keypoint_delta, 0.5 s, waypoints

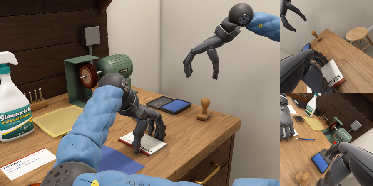R 205 269 876, 0 100 0, -92 0 40, 73, tips 16 2 124, 28 91 124, 6 91 125, -17 92 121. L 18 408 670, 1 100 1, -69 1 -72, 78, tips 17 2 124, 28 -92 125, 6 -94 124, -17 -91 121. Camera 424, -1 36 93, 100 2 0

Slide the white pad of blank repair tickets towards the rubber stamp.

R500500500504500499496500502t500500500i500500500m500499500r500500500 L528500481516499517485500485t501489500i500507500m500506500r500505500
